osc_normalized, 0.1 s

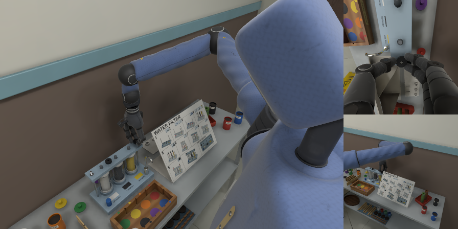R 652 -392 1064, 0 0 -100, 92 -38 0, 19, tips 0 -22 177, 15 18 178, -15 20 178. Base. Camera 148 291 1822, 34 -74 -58, -91 -42 2

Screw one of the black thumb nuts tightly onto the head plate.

[0.000, 0.000, 0.000, 0.000, 0.000, 0.000, 0.68, 0.000, -0.015, 0.001, 0.000, 0.011, 0.001, 0.000, 0.011, 0.002, 0.000, 0.000, 0.000]
